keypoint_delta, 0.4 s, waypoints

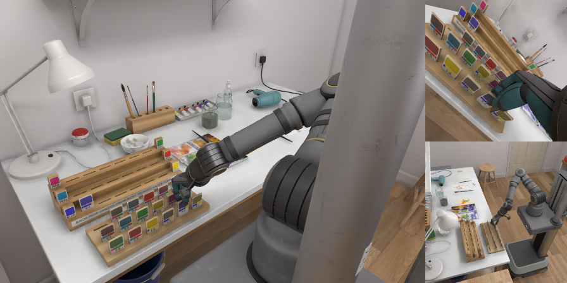R -70 568 662, 0 100 0, -66 0 75, 0, tips 13 33 104, 18 45 106, 3 45 105. Base. Camera 634, 1 49 87, 100 -2 0

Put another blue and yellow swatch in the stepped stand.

R480425504500501500500501500t501511496i499491497m501496499 B500500500
